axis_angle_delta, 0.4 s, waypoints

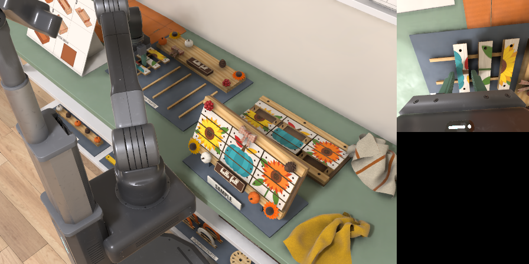R 403 570 31, 0 -1 -100, 99 10 0, 40. Base. Camera -300 -776 1229, 40 55 -73, 79 -61 -2

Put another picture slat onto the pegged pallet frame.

position: 0.0 0.0 0.0; gripper: 0.0
